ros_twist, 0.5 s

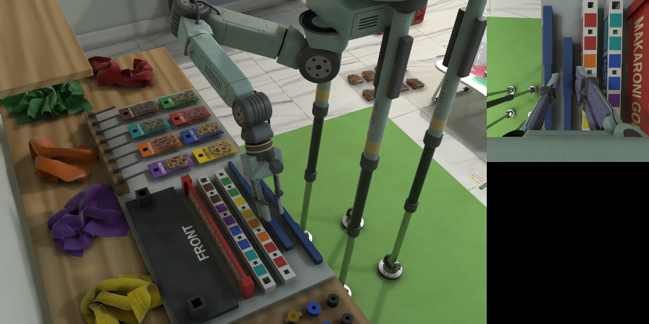R 510 286 831, -1 44 -90, 100 3 0, 27. Base. Camera 915 1002 1742, -31 -67 -68, -91 42 0

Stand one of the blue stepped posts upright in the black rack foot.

twist: {linear: {x: 0.001, y: 0.000, z: -0.045}, angular: {x: 0.00, y: 0.00, z: 0.00}}
gripper: {position: 0.027}
cmd_vel: {linear: {x: 0.000, y: 0.000}, angular: {z: 0.000}}
